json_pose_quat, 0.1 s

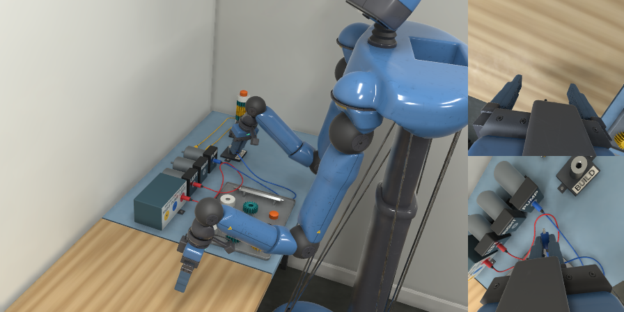R 454 -272 993, 28 -16 -95, -72 -69 -10, 14. L 459 406 966, 23 12 -97, 1 -99 -12, 94. Base. Camera 182 1439 2012, 14 -84 -52, -98 -20 7
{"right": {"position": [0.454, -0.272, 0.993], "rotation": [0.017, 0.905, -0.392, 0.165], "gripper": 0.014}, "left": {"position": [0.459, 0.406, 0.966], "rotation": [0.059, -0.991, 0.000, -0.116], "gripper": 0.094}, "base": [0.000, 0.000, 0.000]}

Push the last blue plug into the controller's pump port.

{"right": {"position": [0.476, -0.223, 0.993], "rotation": [0.003, 0.922, -0.349, 0.165], "gripper": 0.000}}
